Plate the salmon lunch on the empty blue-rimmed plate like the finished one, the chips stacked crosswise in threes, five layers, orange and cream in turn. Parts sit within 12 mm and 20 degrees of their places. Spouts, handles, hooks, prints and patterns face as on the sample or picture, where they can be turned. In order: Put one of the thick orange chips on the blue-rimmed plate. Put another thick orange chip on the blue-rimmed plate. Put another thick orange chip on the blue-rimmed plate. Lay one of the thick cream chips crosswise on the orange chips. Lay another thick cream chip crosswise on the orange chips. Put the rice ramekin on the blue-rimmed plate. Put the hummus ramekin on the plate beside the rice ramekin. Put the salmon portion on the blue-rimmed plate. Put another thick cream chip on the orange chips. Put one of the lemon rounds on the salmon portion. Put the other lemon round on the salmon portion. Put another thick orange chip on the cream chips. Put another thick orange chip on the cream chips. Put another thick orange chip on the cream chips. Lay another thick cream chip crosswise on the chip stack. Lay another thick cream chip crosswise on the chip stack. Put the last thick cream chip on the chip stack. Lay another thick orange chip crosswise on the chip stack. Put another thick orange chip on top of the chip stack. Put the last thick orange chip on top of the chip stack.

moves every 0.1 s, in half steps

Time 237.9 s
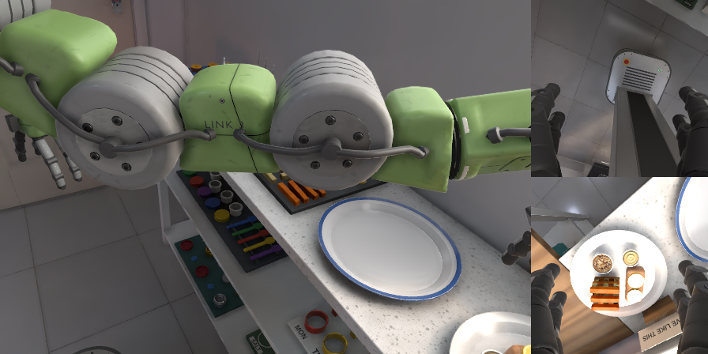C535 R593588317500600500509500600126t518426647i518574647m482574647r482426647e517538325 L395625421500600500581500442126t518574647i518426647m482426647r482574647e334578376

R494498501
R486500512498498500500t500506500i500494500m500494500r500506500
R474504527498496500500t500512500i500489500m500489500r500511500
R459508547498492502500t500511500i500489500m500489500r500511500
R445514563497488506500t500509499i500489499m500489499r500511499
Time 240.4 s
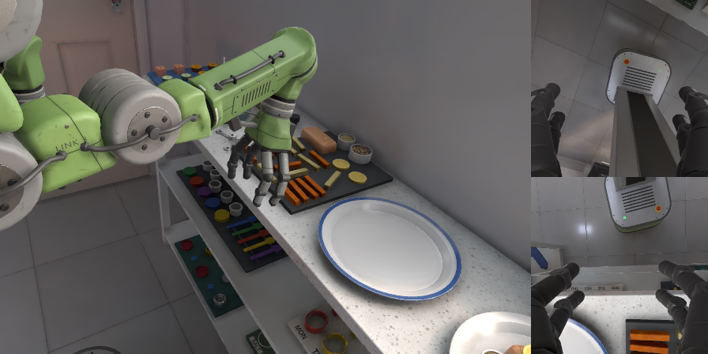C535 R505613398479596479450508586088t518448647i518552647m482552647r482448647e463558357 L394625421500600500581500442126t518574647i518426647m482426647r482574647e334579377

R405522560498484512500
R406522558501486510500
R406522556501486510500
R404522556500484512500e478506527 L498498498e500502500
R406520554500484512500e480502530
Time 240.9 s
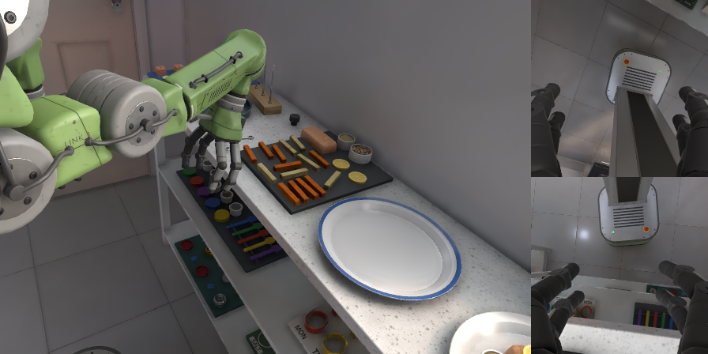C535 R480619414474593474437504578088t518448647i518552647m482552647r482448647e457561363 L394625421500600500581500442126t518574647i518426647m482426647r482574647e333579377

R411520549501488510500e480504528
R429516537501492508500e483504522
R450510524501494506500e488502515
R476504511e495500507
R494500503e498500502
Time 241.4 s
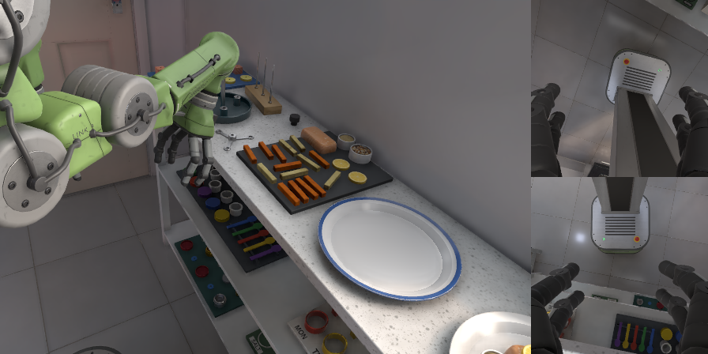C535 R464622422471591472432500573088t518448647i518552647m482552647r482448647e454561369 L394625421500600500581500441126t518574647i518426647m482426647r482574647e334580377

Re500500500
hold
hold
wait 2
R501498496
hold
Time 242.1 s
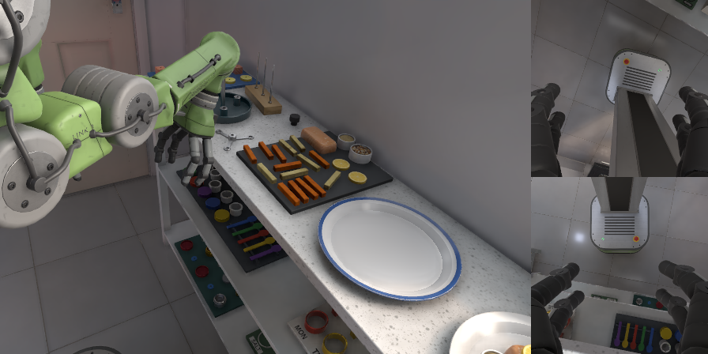C535 R464622422470591472432500573088t518448647i518552647m482552647r482448647e454561368 L394625421500600500581500442126t518574647i518426647m482426647r482574647e334579377

hold
R500500498
hold
B502502498
B508506494
B517513488
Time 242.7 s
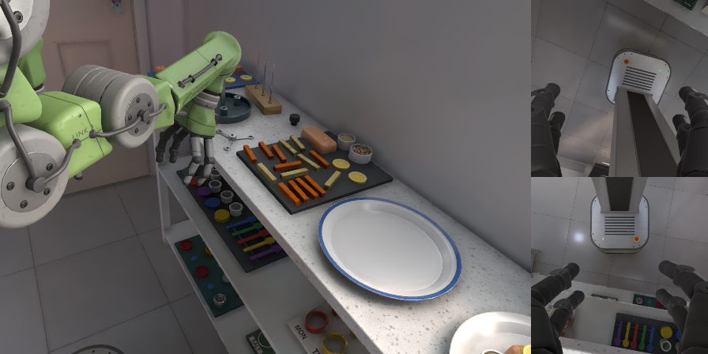C535 R465622422470592473432500573088t518448647i518552647m482552647r482448647e454561369 L395625422500600501581500441126t518574647i518426647m482426647r482574647e334579379

B526520481
B535527474
B542532468
B549536464
B553539461
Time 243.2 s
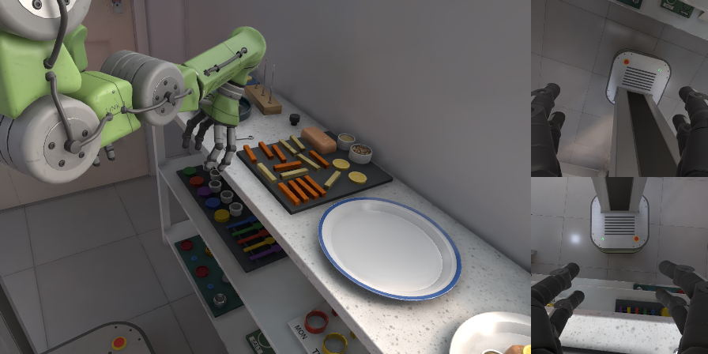C535 R478622440468591476440500580088t518448647i518552647m482552647r482448647e460561386 L408625448500600500574500433126t518574647i518426647m482426647r482574647e341580406

B556542459
B556542457
B557542457
B555540459
B551538463
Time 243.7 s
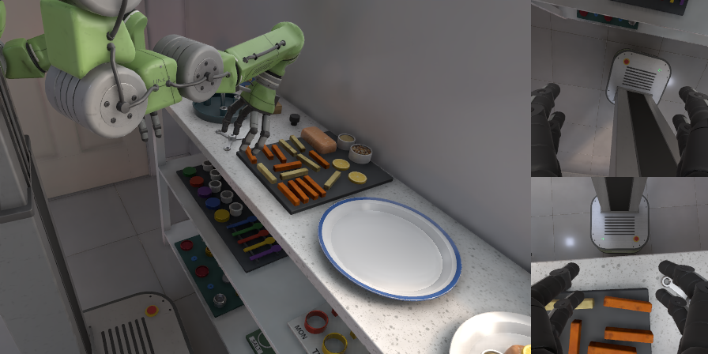C535 R498622462464591481453500588088t518448647i518552647m482552647r482448647e473561410 L430625479500600500563500422126t518574647i518426647m482426647r482574647e358579448

B545534466
B539530470
B532524476
B523518483
B514511490
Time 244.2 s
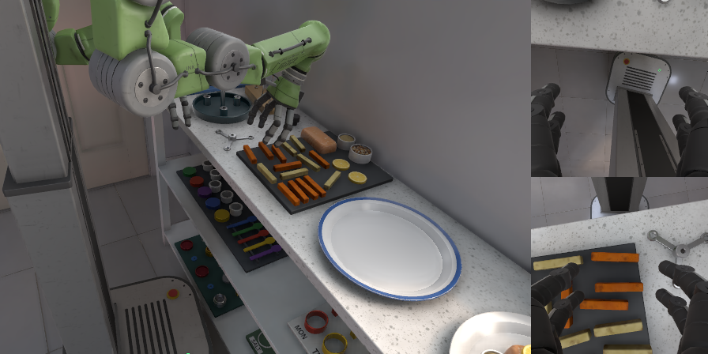C535 R512622473462591484461500592088t518448647i518552647m482552647r482448647e482561424 L446625496500600500556500417126t518574647i518426647m482426647r482574647e372579474

hold
hold
hold
hold
hold
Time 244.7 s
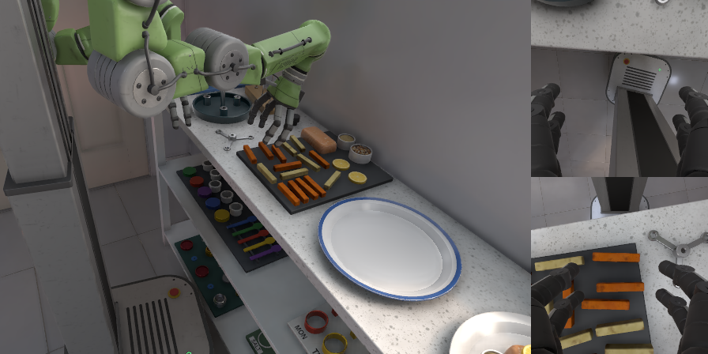C535 R512622472463591485461500592088t518448647i518552647m482552647r482448647e483561426 L446625495500600500556500417126t518574647i518426647m482426647r482574647e373579475

hold
hold
hold
hold
hold
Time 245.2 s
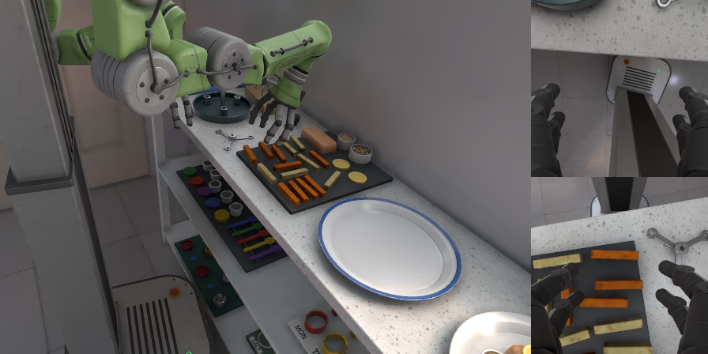C535 R512622473463591484461500592088t518448647i518552647m482552647r482448647e484561426 L446625496500600500556500417126t518574647i518426647m482426647r482574647e374580475

R495512495
R493528493
R491542493
R493544495e495522495
R497536496e498512498
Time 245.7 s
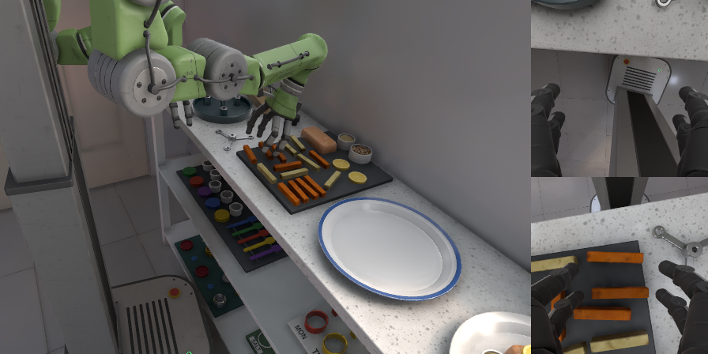C535 R511630472462591484461500592088t518448647i518552647m482552647r482448647e483566425 L446625496500600500556500417126t518574647i518426647m482426647r482574647e374579475

R498524498
R498512498
hold
hold
hold
R502502500t500507500i500496500m500496500r500505500
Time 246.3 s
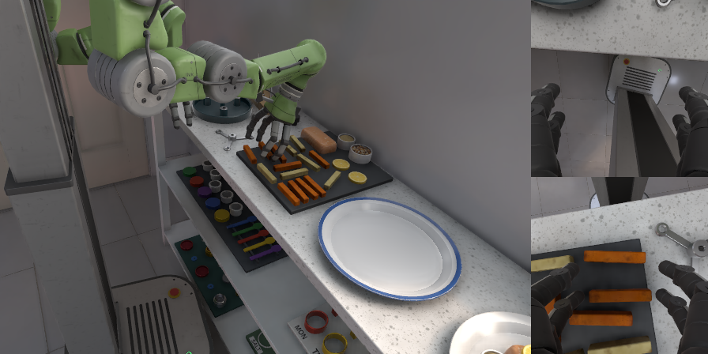C535 R511633471463591484461500592088t518448647i518552647m482552647r482448647e482567425 L446625496500600500556500417126t518574647i518426647m482426647r482574647e374579475

R502504502t500513500i500490500m500490500r500510500
Ri500489500m500489500r500511500
Ri500490500m500490500r500509500
R500500498t500503500i500496500m500501500r500499500
Rt500492500m500498500r500502500
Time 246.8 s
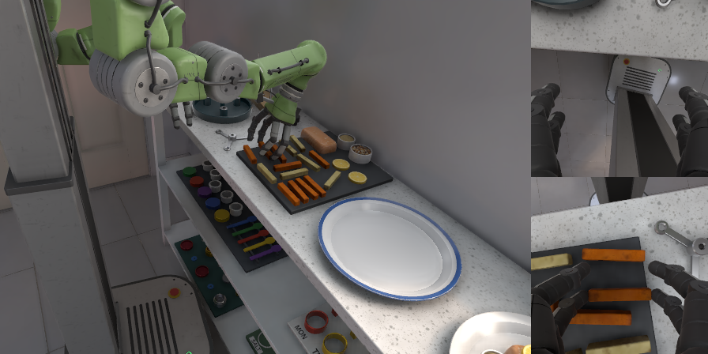C535 R511633472463591484461500592063t518461647i518540647m482545647r482455647e483567425 L446625496500600500556500417126t518574647i518426647m482426647r482574647e374579475

Rt500495499i500495499m500493499r500507499
R500498498
R500488498t500504499i500492499m500489499r500511499
R505476493t500504500
R519470476i500497500
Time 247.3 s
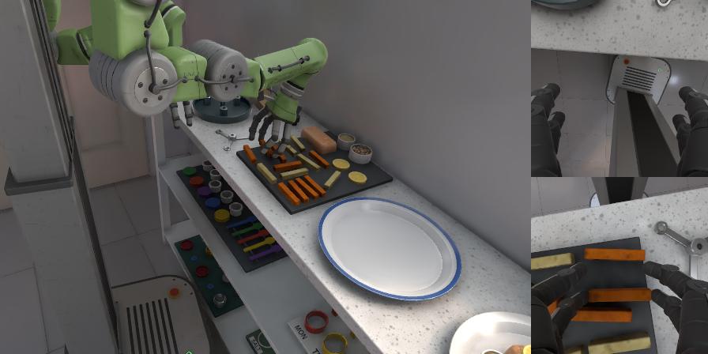C535 R511632472463591484461500592060t518458646i518534646m482545646r482456646e483566425 L446625496500600500556500417126t518574647i518426647m482426647r482574647e374579475

R538472457502500498500
R557478439503498496500
R568484426503496494500
R573488421501496494500
R575490419501496494500
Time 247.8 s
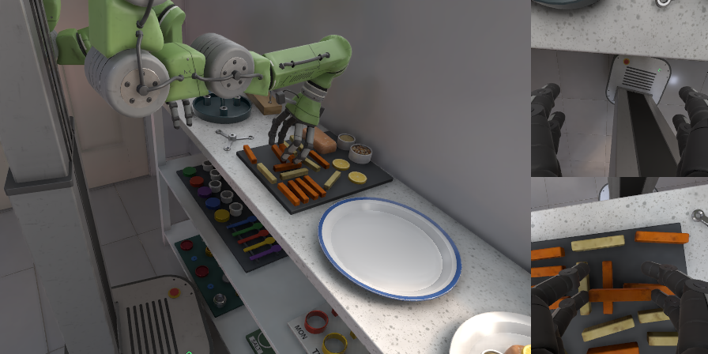C535 R526626456466593486460499591056t518460646i518532646m482544646r482456646e486562419 L446625496500600500556500417126t518574647i518426647m482426647r482574647e374579475

R577492419501496494500
R577496419503496494500
R575498419503496494500
R576498417501496494500
R577498417501498492500
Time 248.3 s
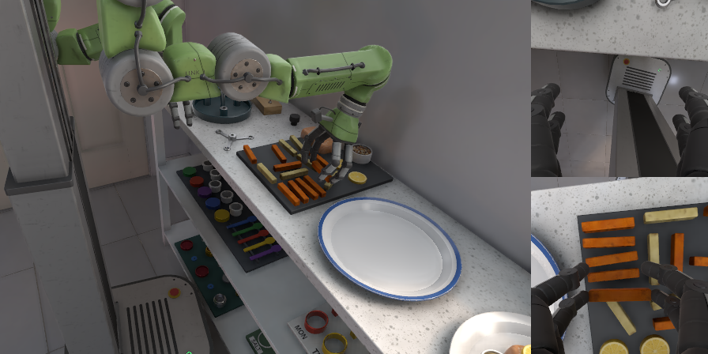C535 R546625436470595487457498590056t518460646i518532646m482544646r482456646e494559413 L446625496500600500556500417126t518574647i518426647m482426647r482574647e374579475

R577500419501496492500e539508477
R575500419501496492500
R575502419501496494500
R577502419503496494500
R575506419503496492500
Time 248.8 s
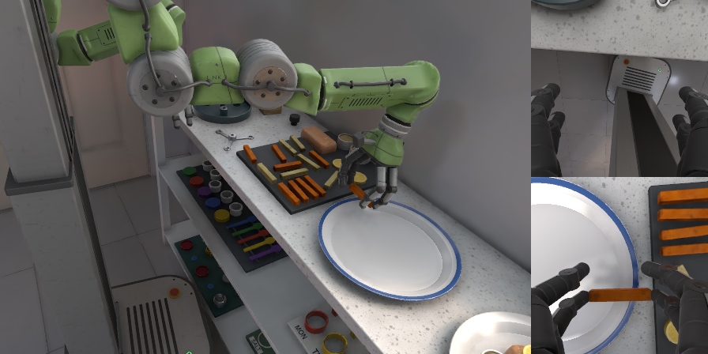C535 R566626415474596488454499589056t518460646i518532646m482544646r482456646e507559407 L446625496500600500556500417126t518574647i518426647m482426647r482574647e374580475

R575506421
R575508421501496492500
R572510425501496492500
R566514430501496492500
R556516443501498492500
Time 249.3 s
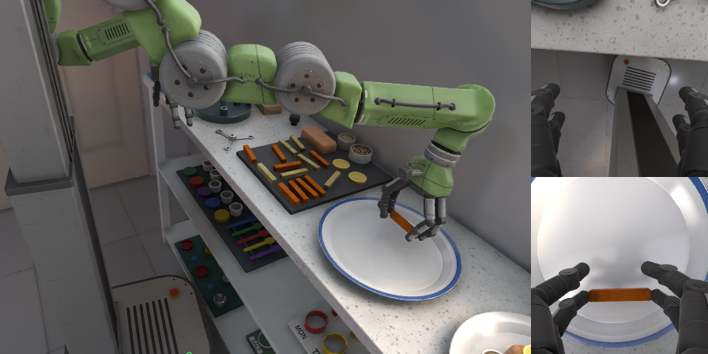C535 R585629395479597489451499587056t518460646i518532646m482544646r482456646e522557399 L446625496500600500556500417126t518574647i518426647m482426647r482574647e374580475

R542520457
R525522477
R509522491501500496500
R500514500
R498506502
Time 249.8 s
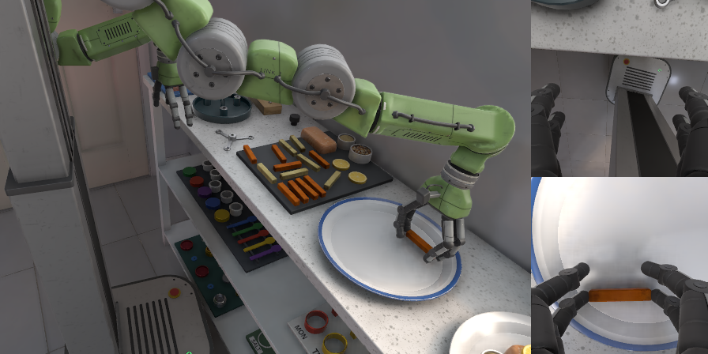C535 R592634388482598490451500587056t518460646i518532646m482544646r482456646e527556396 L446625496500600500556500417126t518574647i518426647m482426647r482574647e374580475

hold
R498498502
hold
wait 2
R496496503
hold
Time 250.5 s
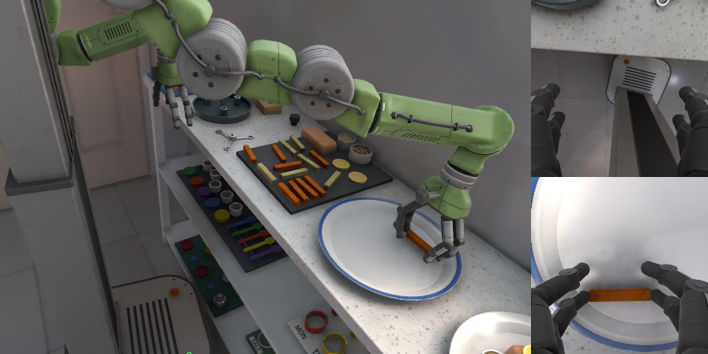C535 R592634389482598490451500587056t518460646i518532646m482544646r482456646e527557396 L446625496500600500556500417126t518574647i518426647m482426647r482574647e374580476

R498498502
hold
R498498500
Rr500509500
R496504499500498500500t500498500i500503500m500493500r500507500
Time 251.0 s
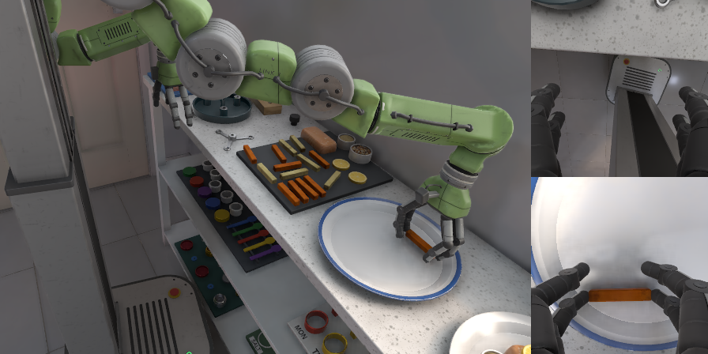C535 R592634389482598490451500587056t518460646i518532646m482544646r482456646e527557396 L446625496500600500556500417126t518574647i518426647m482426647r482574647e374580476

R496510499t500494500i500511501m500499500r500501500
R496508499t500491500i500517501m500505500r500495500
R498502500500500500500t500492500i500515500m500506500r500494500
Rm500505500r500494500
R498498500r500497500
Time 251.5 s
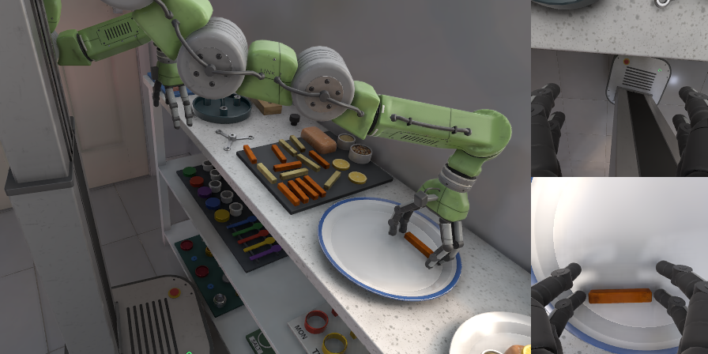C535 R591636389482598490450500587083t518450646i518549647m482550647r482450647e527557396 L446625496500600500556500417126t518574647i518426647m482426647r482574647e374580476

Rm500501500r500499500
hold
R498490500
R498482500
R498472500
R496470501
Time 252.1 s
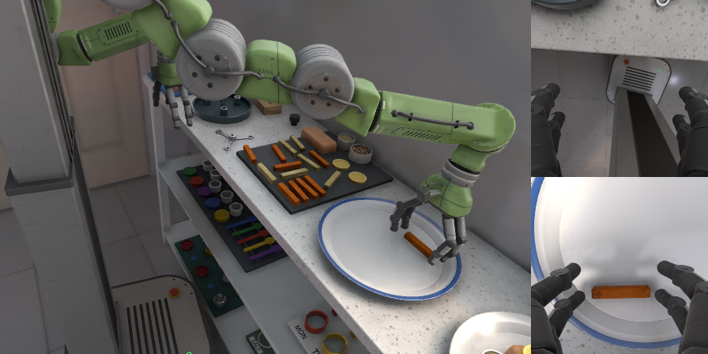C535 R592632389482598490450500587084t518450646i518550646m482550647r482449647e527556396 L446625496500600500556500417126t518574647i518426647m482426647r482574647e374580476

R496478501
hold
R498496502
hold
Rt500499500i500502500m500501500r500499500
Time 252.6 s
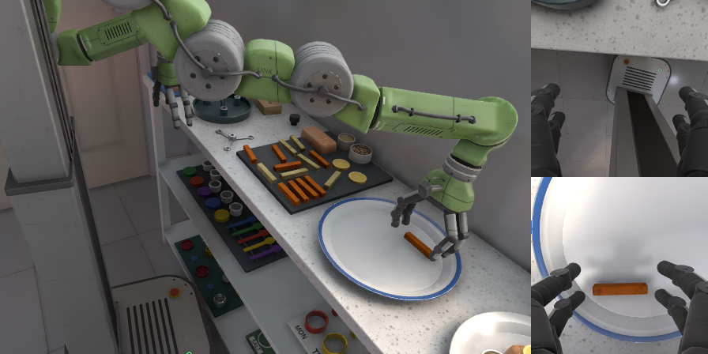C535 R591631389482598490450500587084t518450646i518550646m482550647r482449647e527555396 L446625496500600500556500417126t518574647i518426647m482426647r482574647e374580476

R493494509t500493500i500507500m500507500r500493500
R489488525t500488500i500513500m500512500r500488500
R479486550500500498500t500485500i500516500m500516500r500484500
R470484573503500496500t500489501i500515500m500515500r500485500
R460486591503500494500t500493501
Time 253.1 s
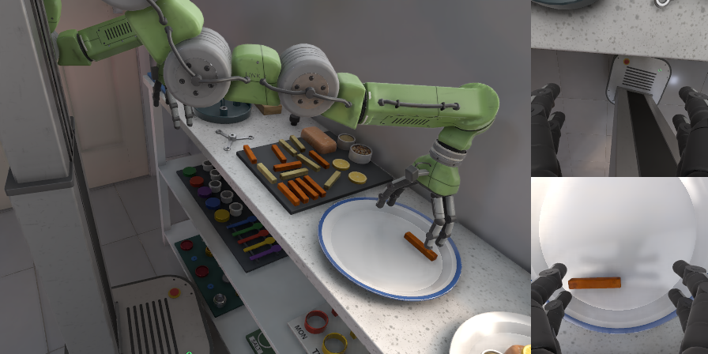C535 R587628400484598491450500587121t518433647i518569647m482569647r482430647e522558400 L446625496500600500556500417126t518574647i518426647m482426647r482574647e374580476

R459488599503502494500t500495500r500496500
R456490603503502496500
R458492605504502497500
R458492605505500495500
R458494605505500495500
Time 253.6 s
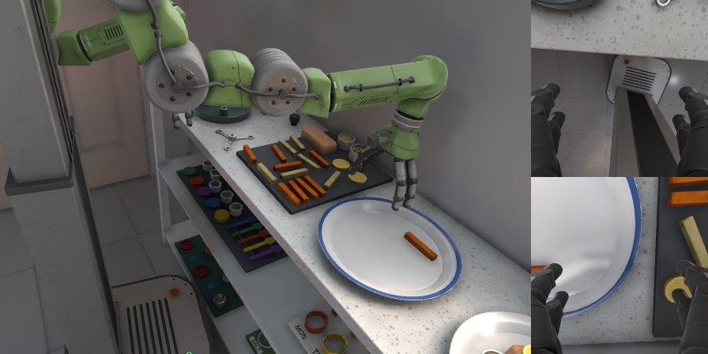C535 R577626427489599493451501587126t518429647i518571647m482572647r482428647e510564410 L446625496500600500556500417126t518574647i518426647m482426647r482574647e374580476

R458492605503502496500
R456494605503502496500
R458492605505500495500
R456496603505500495500
R458494603505502495500
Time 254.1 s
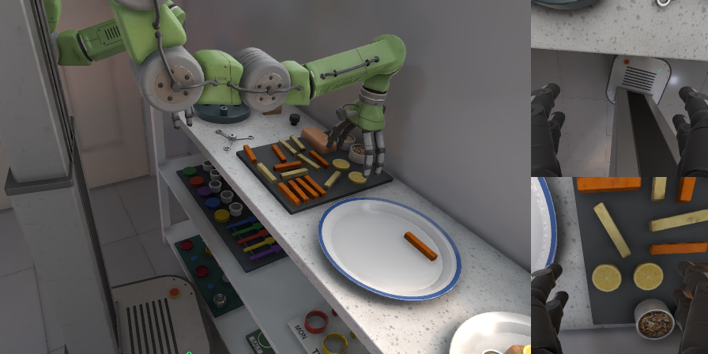C535 R566625454494600495452501588126t518429647i518571647m482572647r482428647e503567420 L446625496500600500556500417126t518574647i518426647m482426647r482574647e374580476

R458496603505502495500
R460494604505500495500
R458494603505500495500
R459494599505500495500e486490543
R461496594505502495500e488490543 Le500494500
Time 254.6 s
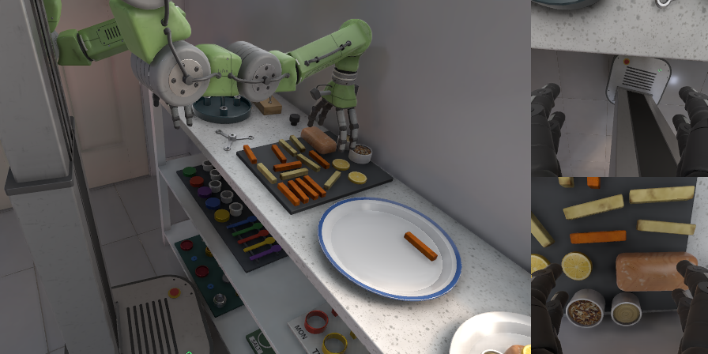C535 R557624481498600498453501588126t518429647i518571647m482572647r482428647e499568431 L446625496500600500556500417126t518574647i518426647m482426647r482574647e374580476

R468496574
R477498551
R486496528
R495498509
hold
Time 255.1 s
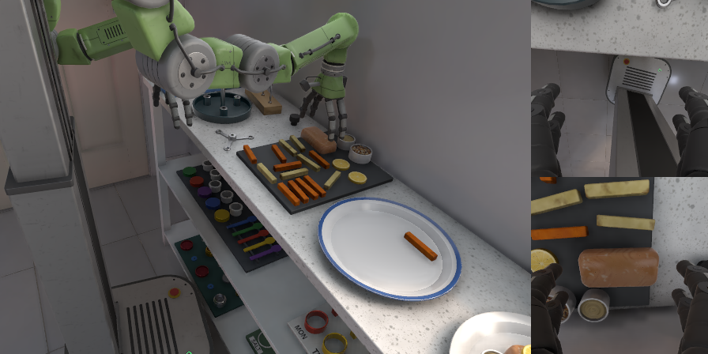C535 R553623491499600499453500588126t518429647i518571647m482572647r482428647e498566437 L446625496500600500556500417126t518574647i518426647m482426647r482574647e374579476

hold
hold
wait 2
R499500496
hold
hold
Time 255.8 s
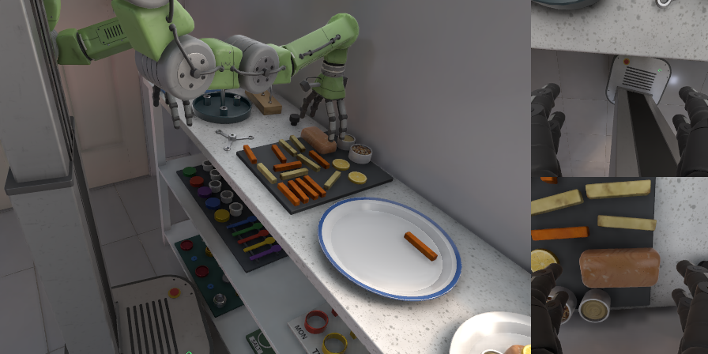C535 R553624491499600500453500588126t518429647i518571647m482572647r482428647e498566437 L446625496500600500556500417126t518574647i518426647m482426647r482574647e374579475

hold
R501510496500500498500
R501524496
R499538496502500498500
R498540498
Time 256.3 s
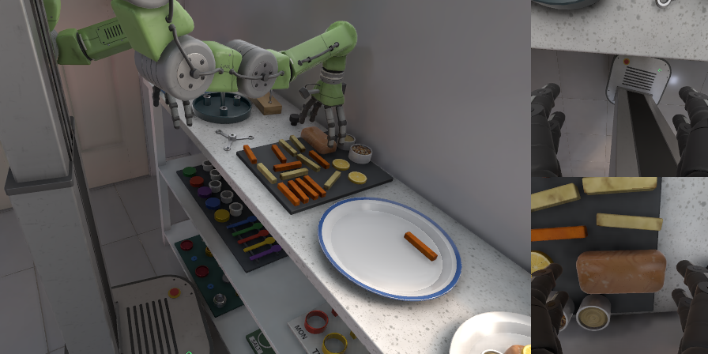C535 R553629490500600500453500588126t518429647i518571647m482572647r482428647e498569437 L446625496500600500556500417126t518574647i518426647m482426647r482574647e374579475

R499534496
R498522498
R498510498
hold
hold
hold
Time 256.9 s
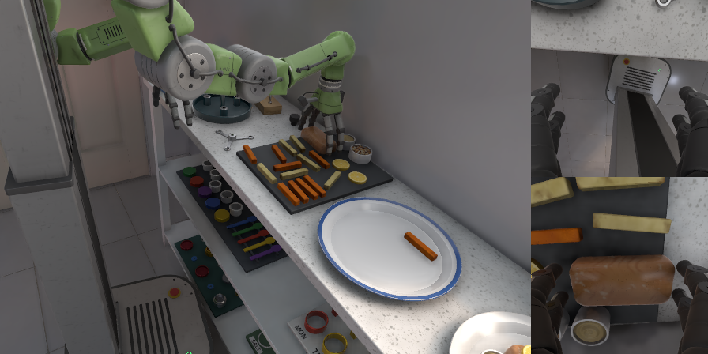C535 R553633490500600501453500588126t518429647i518571647m482572647r482428647e497571436 L446625496500600500556500417126t518574647i518426647m482426647r482574647e374579475

R498502500t500506500i500494500m500495500r500505500
R498504500t500512500i500489500m500489500r500511500
R498502500498500502500t500511500i500488500m500489500r500511500
Rt500508500i500502500m500489500r500511500
R498498498500500500500t500498501i500496501m500497501r500502501
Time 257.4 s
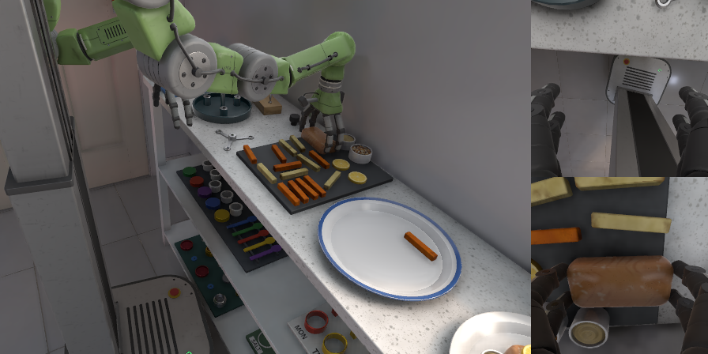C535 R553634490500600500453500588111t519438647i518566646m482564646r482438646e498570437 L446625496500600500556500417126t518574647i518426647m482426647r482574647e374579475

Rt500501502i500489503m500491503r500506503
Ri500487502r500506502
R498498498i500492502m500493502
R499488496t500504501i500494501m500495501
R501476490500504500500
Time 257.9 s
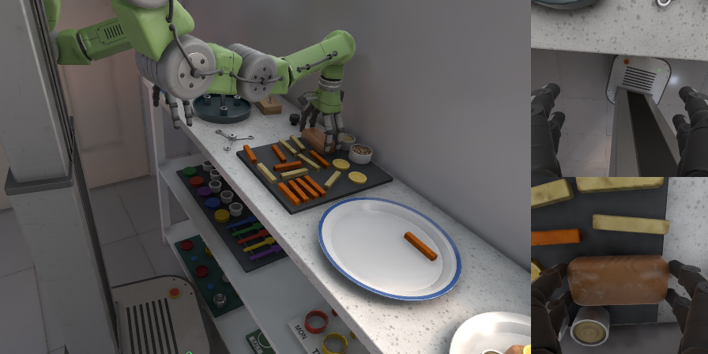C535 R553632490500600500453500588106t519438648i518560648m482560648r482439648e497570436 L446625496500600500556500417126t518574647i518426647m482426647r482574647e374579475

R508468469500516500500
R511470445500528500500t500504499i500493500m500493500r500507500
R516476427500536500500t500504499i500492500m500492500r500507500
R516484423500538500500t500506500i500491500m500491500r500508500
R513492449500526500500t500500499i500503499m500503499r500497499
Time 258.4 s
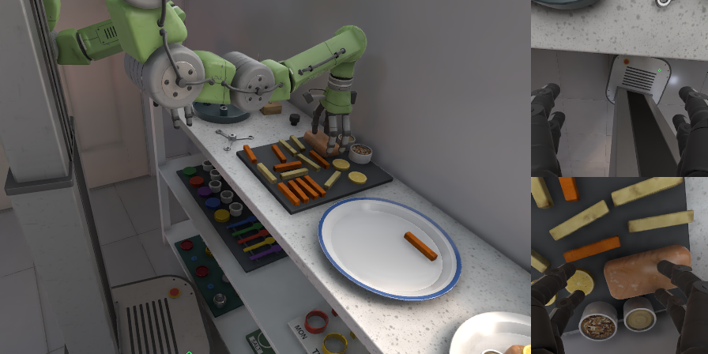C535 R556627475500600501478500598089t519444648i518549648m482550648r482450648e496572429 L446625496500600500556500417126t518574647i518426647m482426647r482574647e374579475

R505498478t500502499i500503499m500502499r500498499
Rt500499499i500503499m500503499r500497499
Rt500504500i500493500m500494500r500506500
R498498500t500500499i500503499m500502499r500498499
R498494502500498500500t500494499i500510499m500509499r500491499
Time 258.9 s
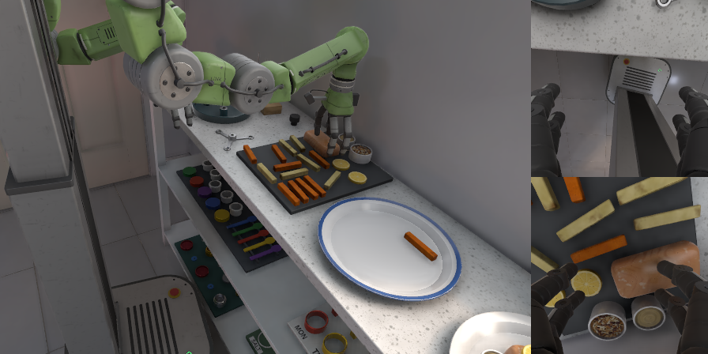C535 R557627475500600500480500598090t519446647i518552647m482552647r482448647e496573427 L446625496500600500556500417126t518574647i518426647m482426647r482574647e374579475

R497486504500494500500t500487499i500517499m500516499r500484499
R494484515500486500500t500485500i500517500m500517500r500483500
R492488529500478500500t500489500r500489500
R491494537500474500500
R493498539500472500500
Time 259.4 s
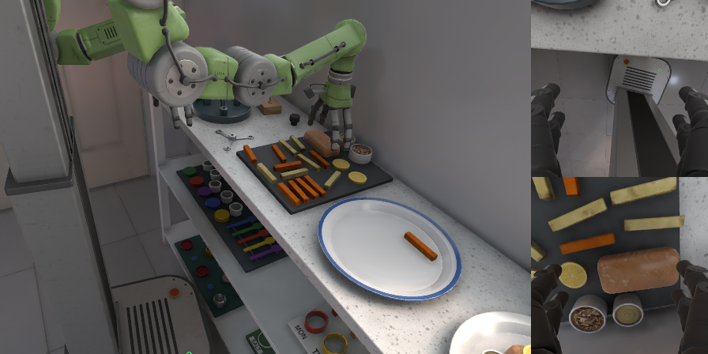C535 R556624481500600500464500593126t519428646i518571647m482571647r482429647e497570431 L446625496500600500556500417126t518574647i518426647m482426647r482574647e374579476

R491502535500476500500t500501500
R492502527500484500500
R494502515502492498500
hold
R498500500500500500500
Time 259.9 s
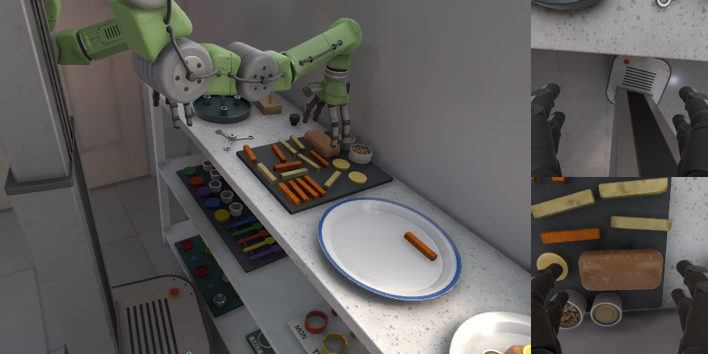C535 R554625486500600500455500589126t519429646i518571647m482571647r482429647e497569434 L446625496500600500556500417126t518574647i518426647m482426647r482574647e374579475

R500496498500500500500
hold
R498500498
R498514498
R498534500
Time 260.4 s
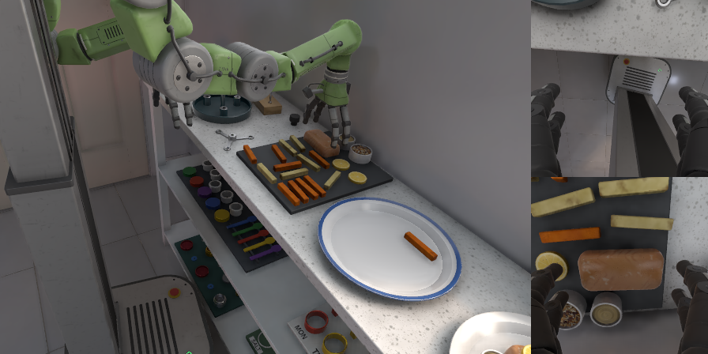C535 R555627486500600500455500589126t519429646i518571647m482571647r482429647e498569434 L446625496500600500556500417126t518574647i518426647m482426647r482574647e374579475

R496542497
R498536500
R498522498
hold
R498500498
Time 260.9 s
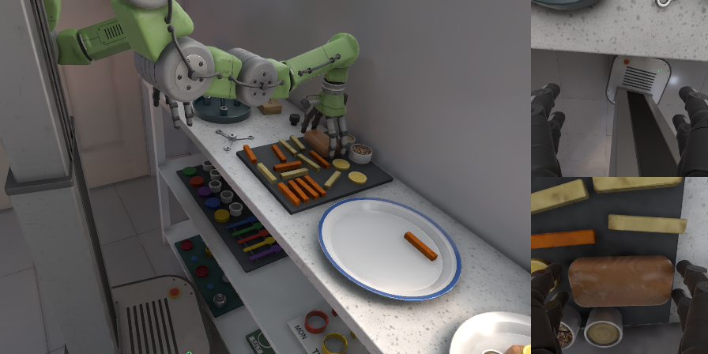C535 R554634486500600500455500589126t519429646i518571647m482571647r482429647e497572434 L446625496500600500556500417126t518574647i518426647m482426647r482574647e374579475

hold
Rt500502501r500501500
R500500500t500507501i500494500m500494500r500507500
R500504500t500512500i500488500m500489500r500512500
R498504500500498502500i500489500m500489500r500511500
Rt500502500i500501500m500501500
